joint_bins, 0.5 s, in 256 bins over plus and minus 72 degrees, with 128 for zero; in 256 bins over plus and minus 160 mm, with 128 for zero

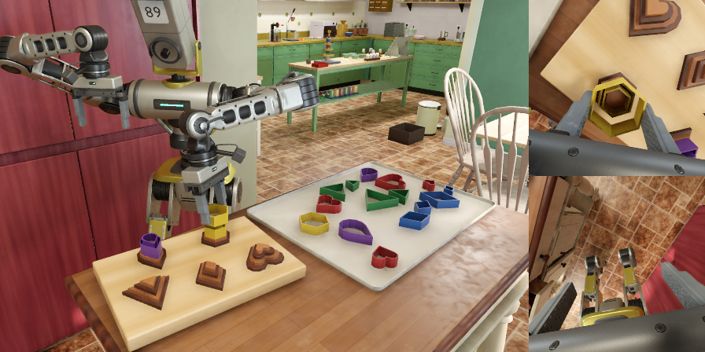R joints 127 36 -90 112 -54 98 -102, 325 -106 252, 0 0 -100, 0 -100 0, 110. L joints 113 40 -112 94 98 -88 123, 485 229 102, 5 17 -98, 95 -31 0, 59. Torso joints 401. Base. Camera 1271 460 546, -91 -13 -40, -15 99 1

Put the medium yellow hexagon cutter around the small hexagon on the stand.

128 128 128 128 128 128 128 255 121 128 126 129 122 134 131 129 128 128 128 128
